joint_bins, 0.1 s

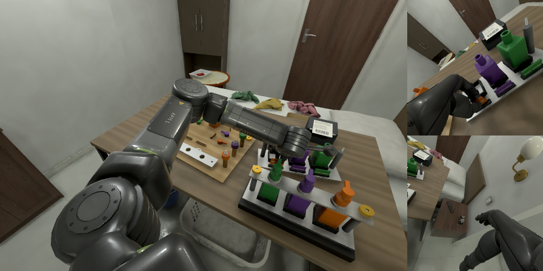R joints 14 119 16 121 107 -67 38, 364 -335 1191, 0 0 -100, 100 0 0, 96, tips 15 -12 123, 21 106 124, 4 106 125, -13 107 122, -28 104 102. L joints 97 44 -110 100 48 -79 102, 552 274 906, 5 5 -100, -80 -59 -7, 0, tips 16 -39 124, 23 -54 125, 7 -53 125, -10 -43 56, -22 -42 51. Torso joints 293. Base. Head 54 37. Camera 62 70 1396, 44 65 -62, 81 -59 -3

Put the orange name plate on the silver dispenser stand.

128 128 128 128 128 128 128 255 128 128 128 128 128 128 128 128 128 128 128 128 128 128 128 129 124 126 125 130 125 126 0 128 128 128 128 128 128 128 128 128 128 128 128 128 128 128 128 128 128 128 128 128
